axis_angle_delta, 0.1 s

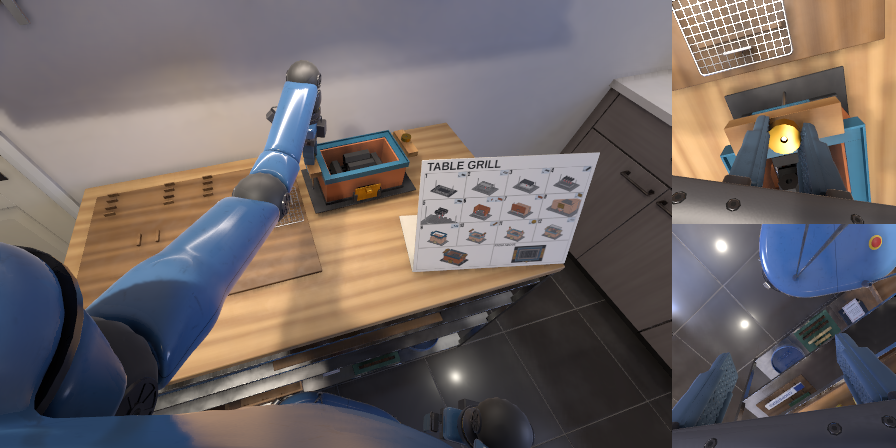R 175 -214 839, 0 0 -100, 0 100 0, 94. L 723 242 1017, 0 0 -100, 100 9 0, 29. Base. Camera 102 17 1589, 57 14 -81, 24 -97 0

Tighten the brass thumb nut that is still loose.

right position: 0.0 0.0 0.0
left position: 0.0 0.1 0.0; rotation: 0.06 -0.07 -1.00 0.3; gripper: 4.0
base: 0.0 0.0 0.0
